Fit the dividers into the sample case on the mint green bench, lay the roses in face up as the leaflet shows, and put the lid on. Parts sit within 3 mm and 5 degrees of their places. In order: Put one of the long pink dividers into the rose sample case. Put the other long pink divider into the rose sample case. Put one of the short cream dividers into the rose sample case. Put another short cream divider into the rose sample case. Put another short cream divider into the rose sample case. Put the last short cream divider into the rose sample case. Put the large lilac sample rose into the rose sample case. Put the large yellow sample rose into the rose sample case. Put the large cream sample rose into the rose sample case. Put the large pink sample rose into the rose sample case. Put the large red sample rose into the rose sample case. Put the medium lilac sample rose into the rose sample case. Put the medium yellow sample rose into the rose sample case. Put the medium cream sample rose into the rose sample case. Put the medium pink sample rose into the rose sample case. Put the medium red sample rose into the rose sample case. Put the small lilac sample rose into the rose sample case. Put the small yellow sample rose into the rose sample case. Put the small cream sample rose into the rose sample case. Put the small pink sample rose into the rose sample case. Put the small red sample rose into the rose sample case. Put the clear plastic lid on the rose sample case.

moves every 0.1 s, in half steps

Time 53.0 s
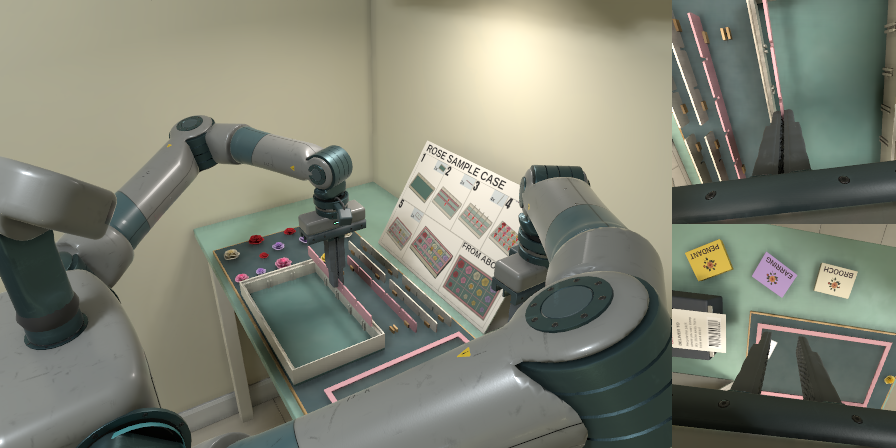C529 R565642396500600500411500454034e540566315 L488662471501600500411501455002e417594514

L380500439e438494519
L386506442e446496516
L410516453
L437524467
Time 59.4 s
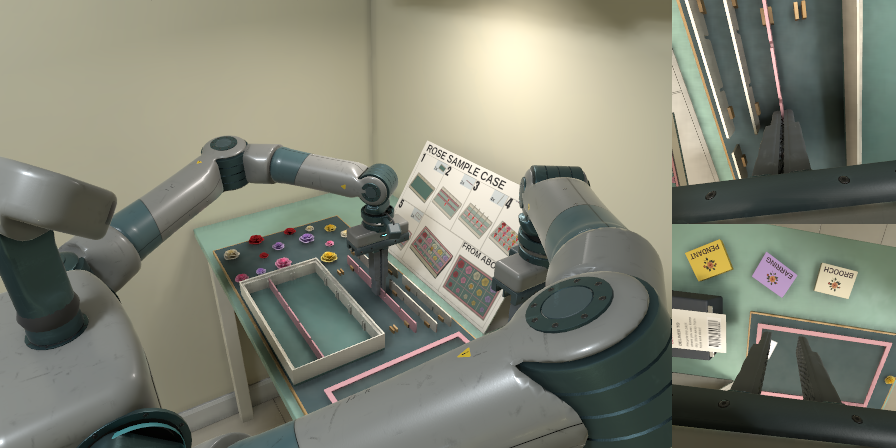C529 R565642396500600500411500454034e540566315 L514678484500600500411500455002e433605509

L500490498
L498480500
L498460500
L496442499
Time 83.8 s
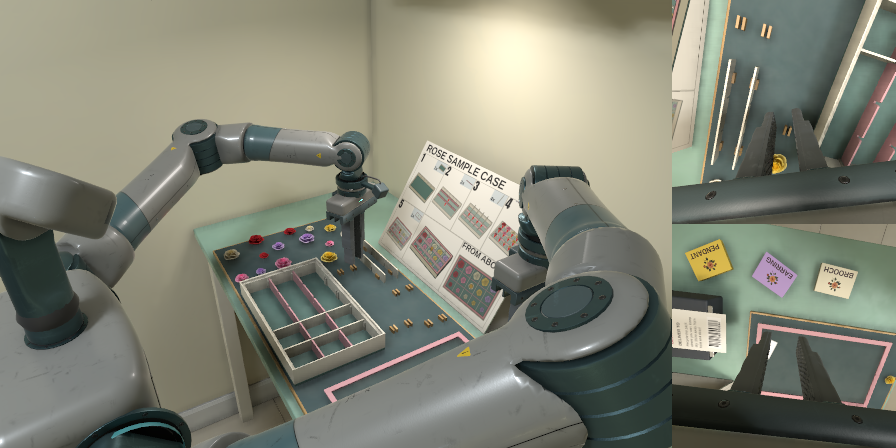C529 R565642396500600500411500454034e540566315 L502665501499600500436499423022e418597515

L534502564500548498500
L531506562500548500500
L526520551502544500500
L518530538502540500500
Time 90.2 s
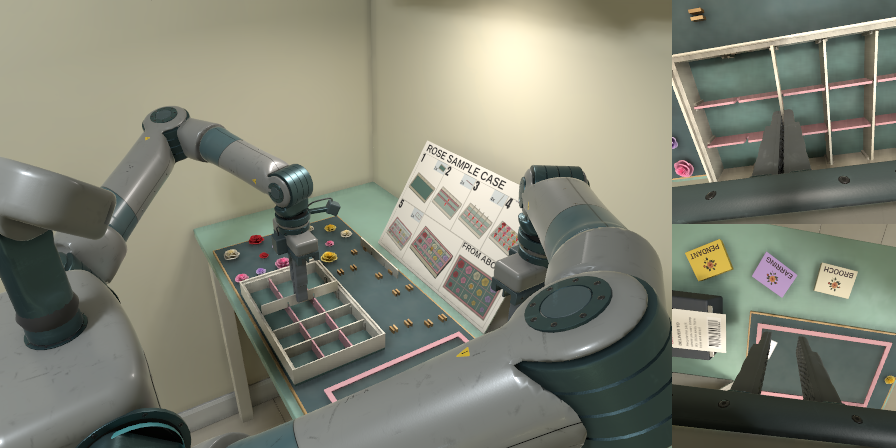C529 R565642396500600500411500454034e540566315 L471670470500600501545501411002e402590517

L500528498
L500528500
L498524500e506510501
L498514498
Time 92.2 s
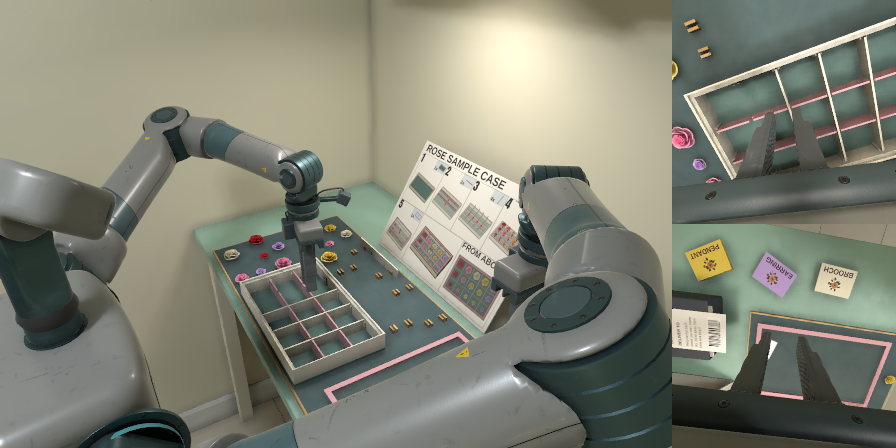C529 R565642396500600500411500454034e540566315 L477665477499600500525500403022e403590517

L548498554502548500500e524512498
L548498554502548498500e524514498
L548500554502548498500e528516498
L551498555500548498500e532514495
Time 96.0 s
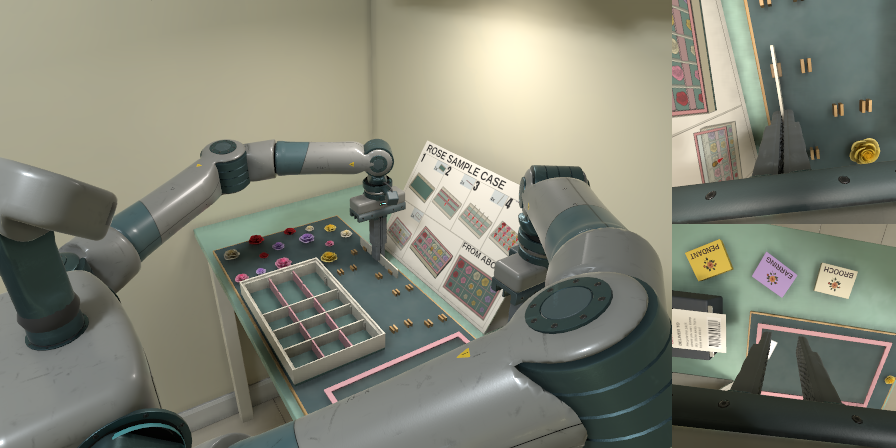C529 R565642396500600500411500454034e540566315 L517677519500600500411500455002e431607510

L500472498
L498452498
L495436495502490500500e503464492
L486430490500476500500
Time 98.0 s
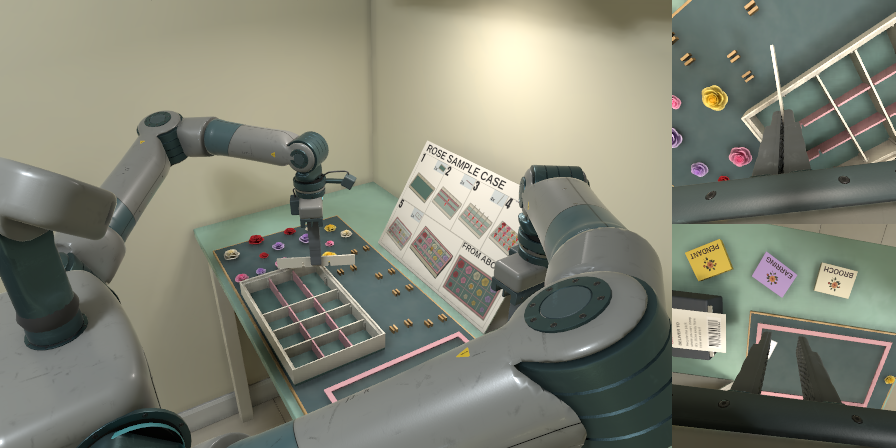C529 R565642396500600500411500454034e540566315 L478662493500600500507500400002e398592519

L439498458500452500500e460490504
L439502458500452500500e462488502
L444508462498454500500
L451518467498458502500
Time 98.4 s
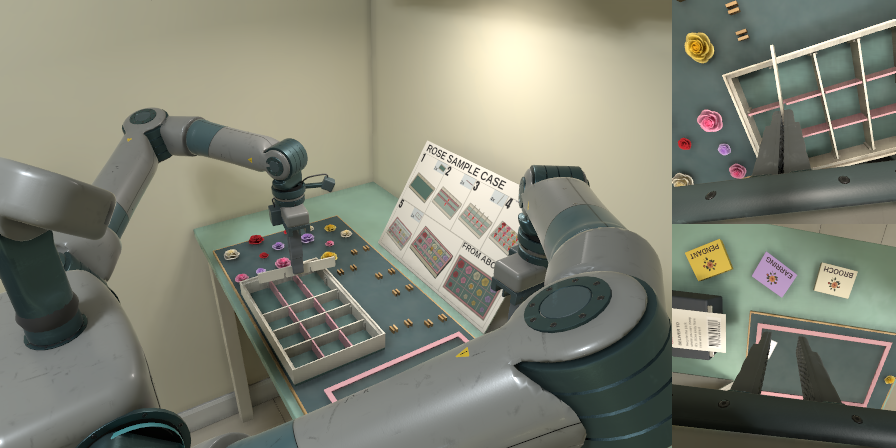C529 R565642396500600500411500454034e540566315 L468663486501600500535500406002e390591519

L466520475498468502500
L480514485500480502500
L491506493500492500500
hold
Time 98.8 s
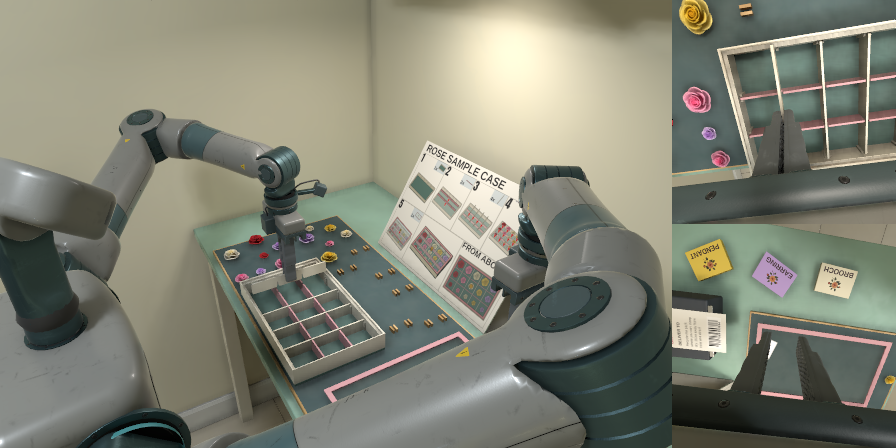C529 R565642396500600500411500454034e540566315 L464666484500600500546500411002e388591520

hold
hold
L500502500
L500506500
L498512500
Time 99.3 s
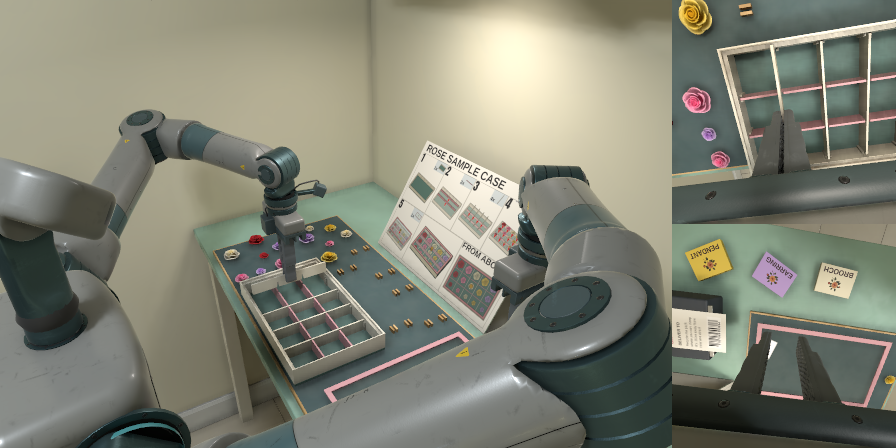C529 R565642396500600500411500454034e540566315 L465666484500600500545500411002e388592520

L498518498
L498522498
L500526498
L500528498
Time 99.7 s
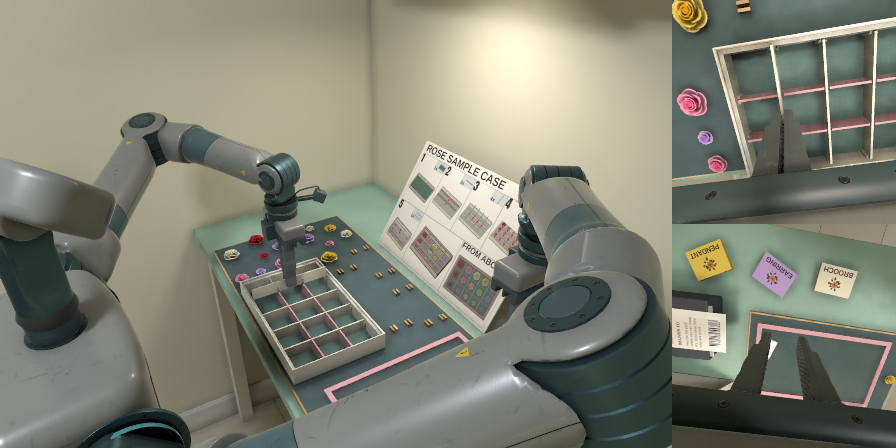C529 R565642396500600500411500454034e540566315 L464669484500600500545500411002e388594521

L500530498
L500526498
L498522498
L498514498
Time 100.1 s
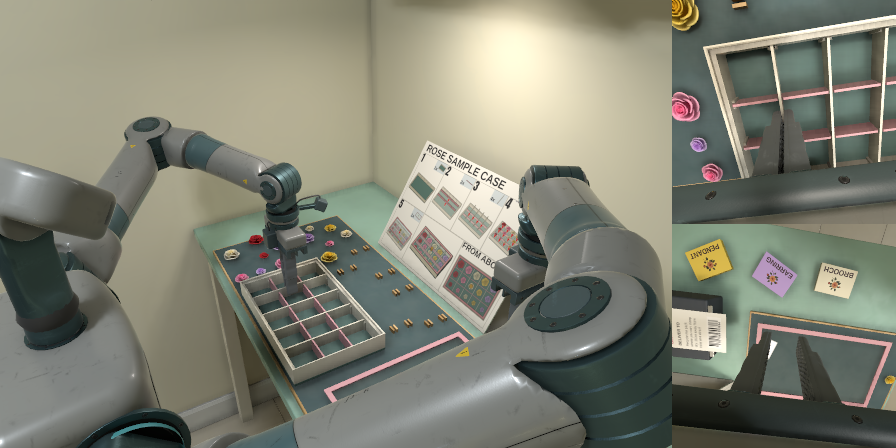C529 R565642396500600500411500454034e540566315 L465675484500600500545500411002e389596521

hold
hold
L498500498500500500520
hold
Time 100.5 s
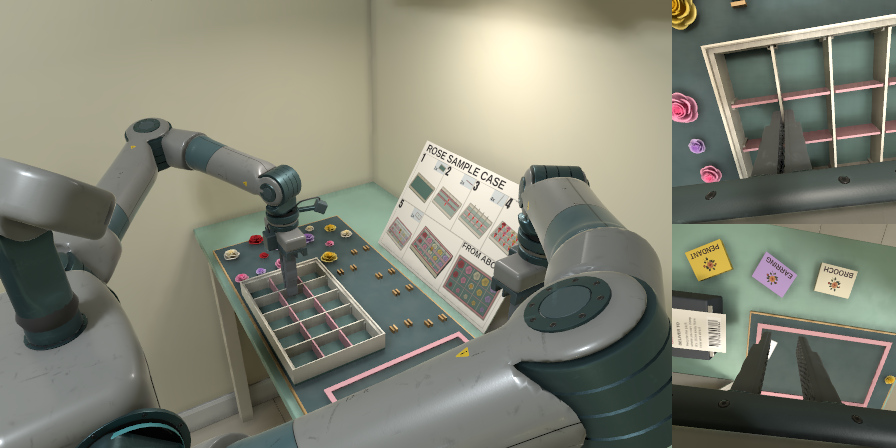C529 R565642396500600500411500454034e540566315 L464676484500600500545500411017e389597521

hold
hold
L500496498
L500486500
L500474500
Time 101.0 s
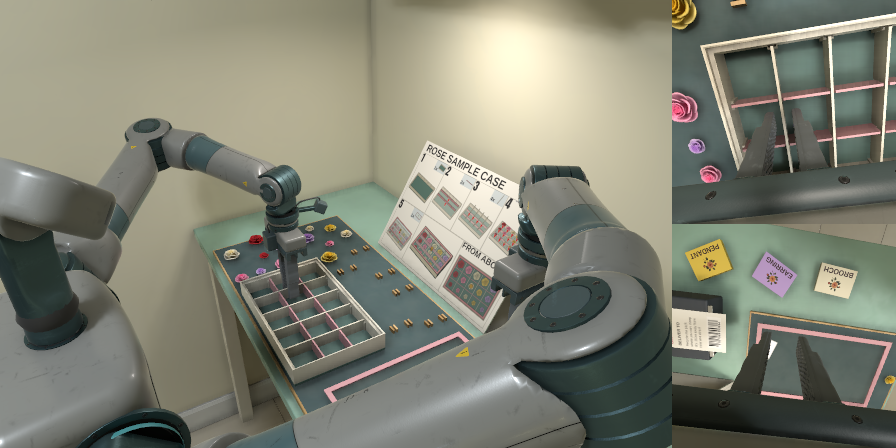C529 R565642396500600500411500454034e540566315 L464676484500600500545500411022e389597521

L500462498
L500454502e497476494
L502452528500506500500
L503456560500512500500
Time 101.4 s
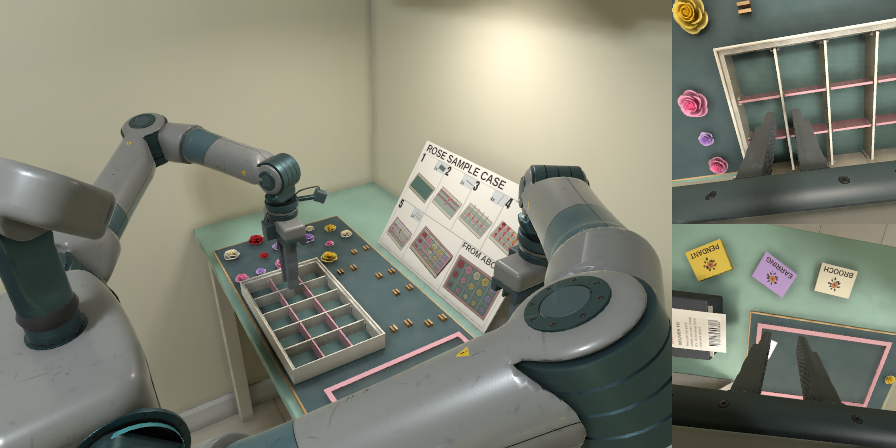C529 R565642396500600500411500454034e540566315 L465669485500600500545500411022e388593521

L505470592500516500500
L508486610500518500500
L510496620502520500500
L508498624502522500527e492512503
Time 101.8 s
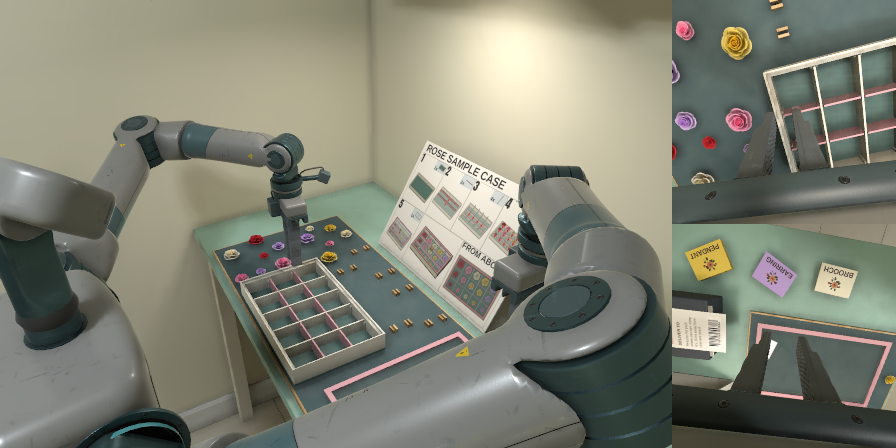C529 R565642396500600500411500454034e540566315 L466665500500600499536499407022e383595521

L508498624502522500500
L508498624502520500500
L510498624502520500500
L510500624502520500500
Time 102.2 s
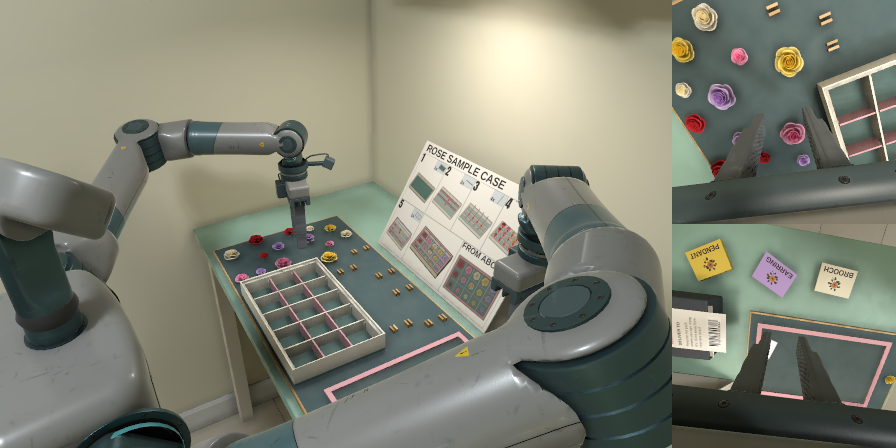C529 R565642396500600500411500454034e540566315 L468665522500600499524499403049e383597522

L510506622504520499500
L508514612504520499500
L506528580504518499500
L505536546502514500500
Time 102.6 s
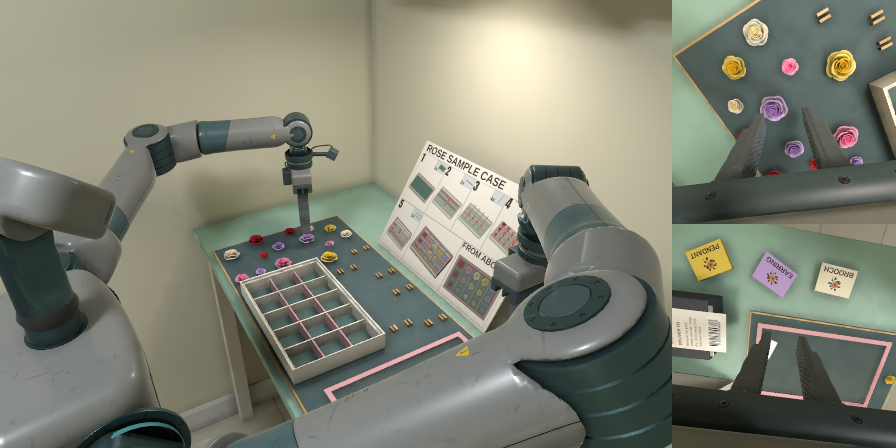C529 R565642396500600500411500454034e540566315 L470667544500600499511499401049e387601522

L501530520
hold
L500504500
hold
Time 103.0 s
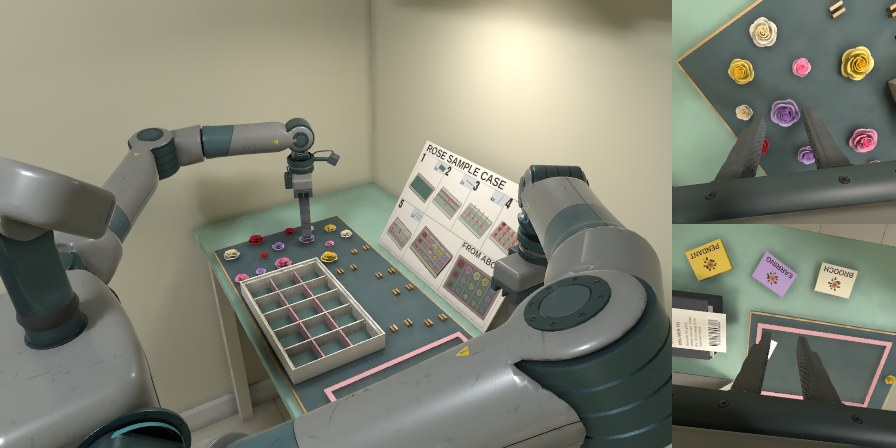C529 R565642396500600500411500454034e540566315 L470672547500600499508499400049e388603523

hold
hold
hold
L499496496
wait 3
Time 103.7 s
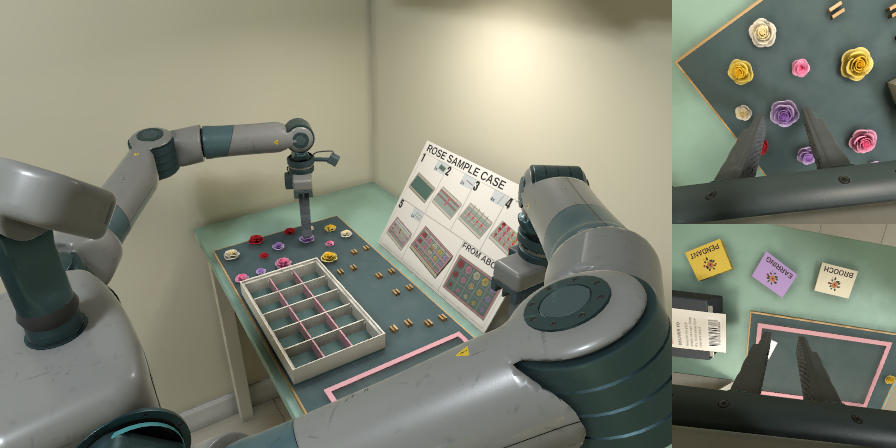C529 R565642396500600500411500454034e540566315 L470672546500600500508500400049e388603523

L499510496
L499522496
L497532496502500500500
L498532498e504510501
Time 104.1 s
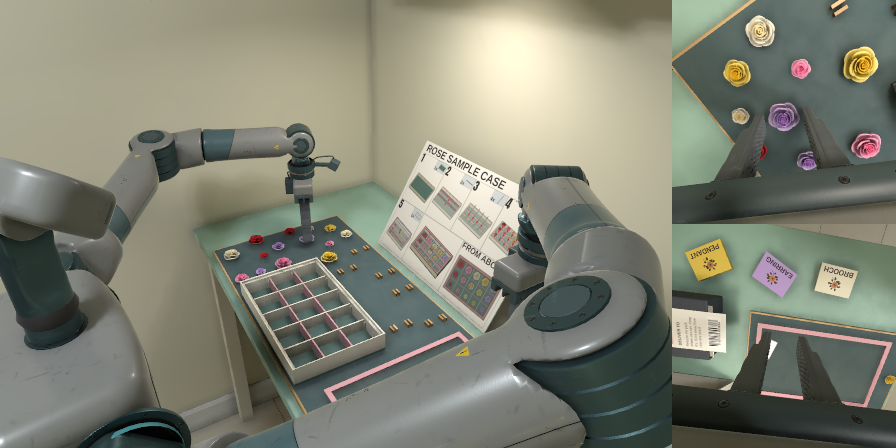C529 R565642396500600500411500454034e540566315 L470676546500600500508500400049e388604523

L498522498e502504500
hold
hold
L498498498500498500497
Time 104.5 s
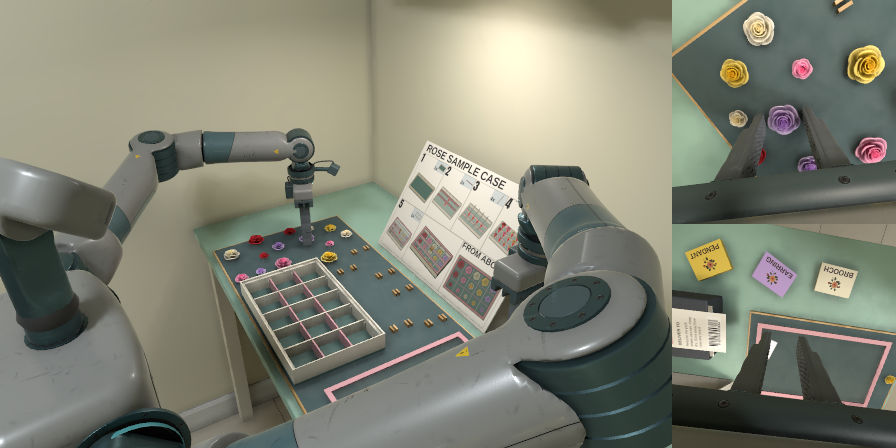C529 R565642396500600500411500454034e540566315 L470678546500600500508500400049e388604523

L498498498500498500496
L498498498500500500500
L500496498500500500497
hold
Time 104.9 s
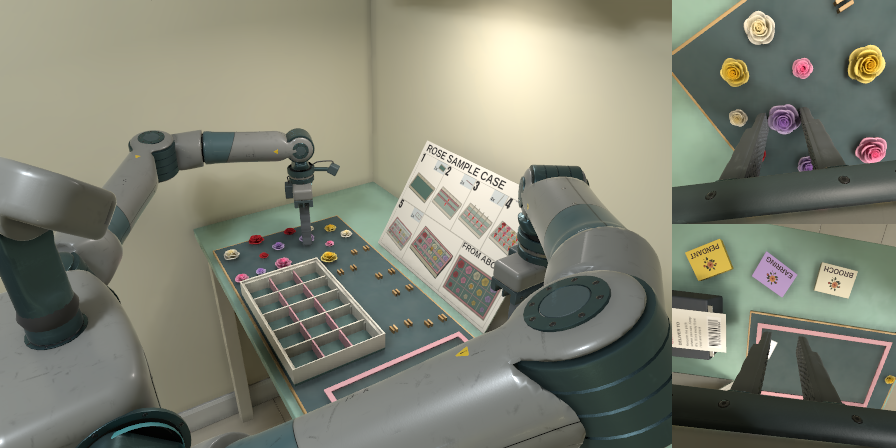C529 R565642396500600500411500454034e540566315 L470678546500600500508500400043e388604523

hold
L500498498
L500504498
L500508498
L498508498
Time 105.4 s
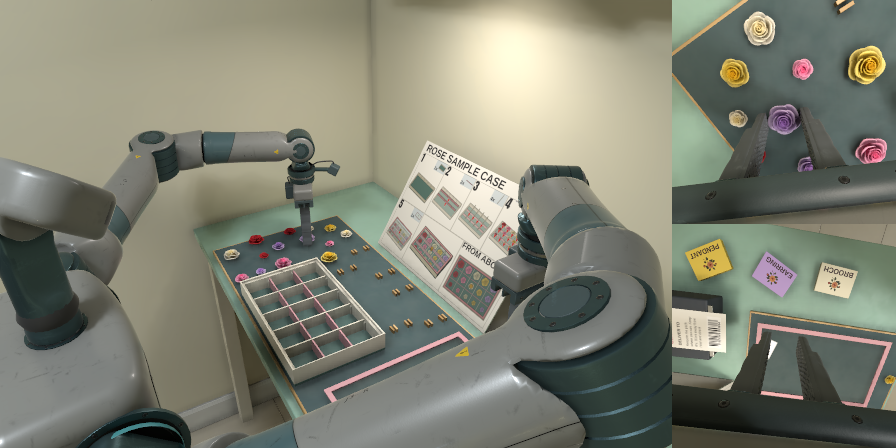C529 R564642396500600500411500454034e540566315 L470678546500600500508500400043e388604523

L498504498
L498482498
L499456496500502500500
L504426483500504500500
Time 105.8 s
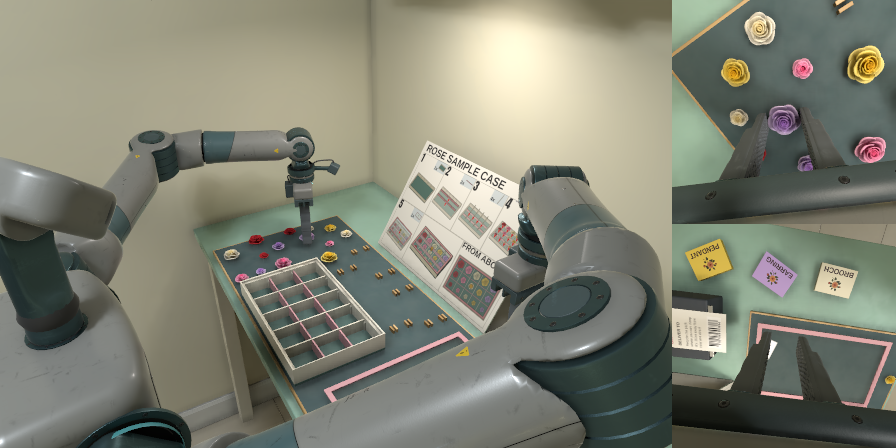C529 R565643397500600500411500454034e540566315 L470676546500600500508500400043e388604523

L509414464500508500500
L518432433500510500500
L528460405500512500500
L534484386500512500500e527482494
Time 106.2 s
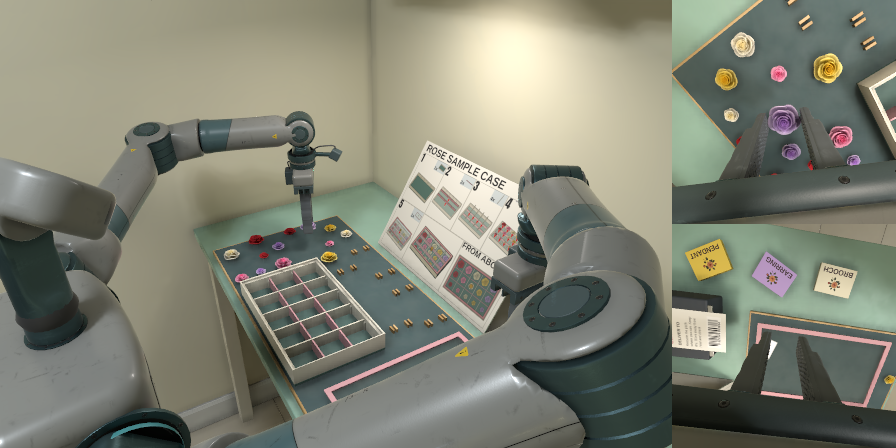C529 R564642396500600500411500454034e540566315 L473665537500600500503500400043e388599522

L537494377500512500500e535482493
L538496373500512500500e539478490
L538498373498514500500
L538498373498514500500
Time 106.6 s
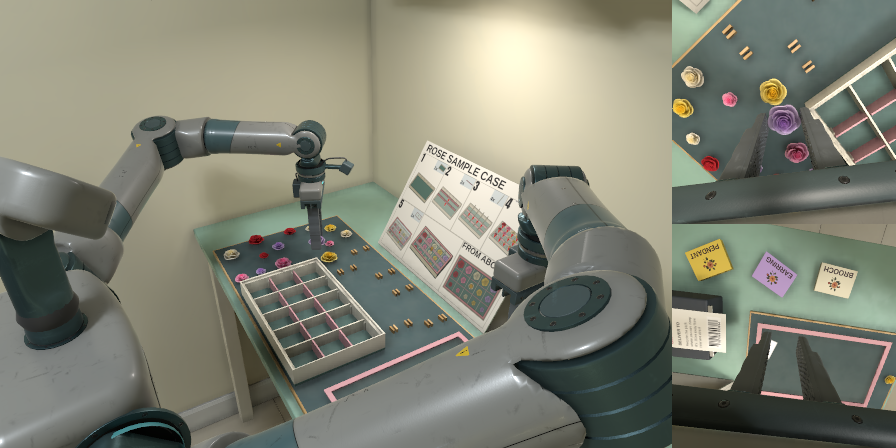C529 R565642396500600500411500454034e540566315 L479664518500600501496501400043e394595520

L536498375498512500500
L536498375498512500500
L536498373498512500500
L536498373498514500500e573482475
